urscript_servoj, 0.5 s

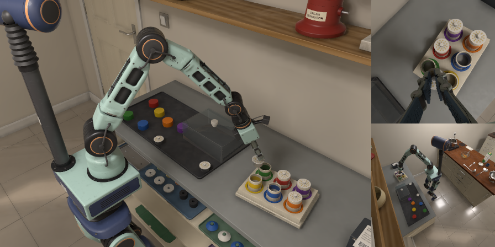R joints 24 31 -9 108 14 18 -11, 528 -302 986, 35 -22 -91, -53 -85 0, 11. Torso joints 412. Base. Camera -310 -869 1865, 52 62 -59, 75 -66 -5
servoj([0.4136, 0.5330, -0.1603, 1.8900, 0.2401, 0.3094, -0.1851])
rq_move(235)
set_torso([0.412])
set_base([0.000, 0.000, 0.0000])

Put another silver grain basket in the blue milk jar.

servoj([0.5236, 0.6492, -0.2194, 1.7364, 0.2698, 0.3575, -0.1509])
rq_move(255)
set_base([0.000, 0.000, -0.0001])
